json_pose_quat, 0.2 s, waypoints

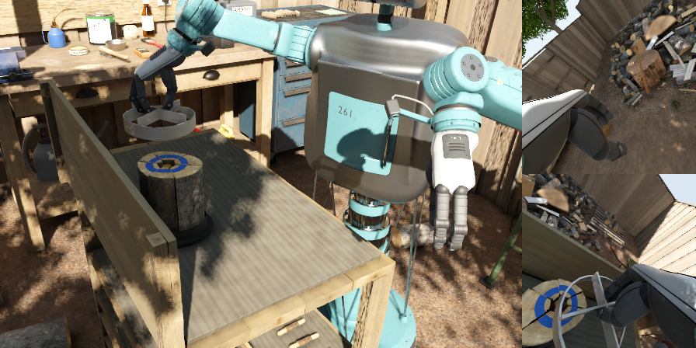R 584 -257 266, 0 0 -100, 78 -63 0, 14, tips 16 32 124, 21 56 125, 4 66 125. L 586 351 243, 3 9 -100, -87 -48 -7, 47, tips 16 -15 125, 21 -78 126, 4 -78 126. Base. Camera 1174 482 620, -69 -54 -48, -62 78 2
{"right": {"position": [0.584, -0.257, 0.266], "rotation": [0.001, -0.902, -0.431, 0.002], "gripper": 0.014, "thumb": [0.016, 0.032, 0.124], "index": [0.021, 0.056, 0.125], "middle": [0.004, 0.066, 0.125]}, "left": {"position": [0.586, 0.351, 0.243], "rotation": [0.045, -0.861, 0.507, 0.008], "gripper": 0.047, "thumb": [0.016, -0.015, 0.125], "index": [0.021, -0.078, 0.126], "middle": [0.004, -0.078, 0.126]}, "base": [0.000, 0.000, 0.000]}

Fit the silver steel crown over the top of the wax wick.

{"right": {"position": [0.604, -0.219, 0.263], "rotation": [0.002, -0.960, -0.281, 0.002], "gripper": 0.000, "thumb": [0.016, 0.052, 0.117], "index": [0.020, 0.044, 0.120], "middle": [0.004, 0.058, 0.122]}, "left": {"rotation": [0.045, -0.859, 0.511, 0.003], "gripper": 0.049, "index": [0.021, -0.079, 0.126]}}
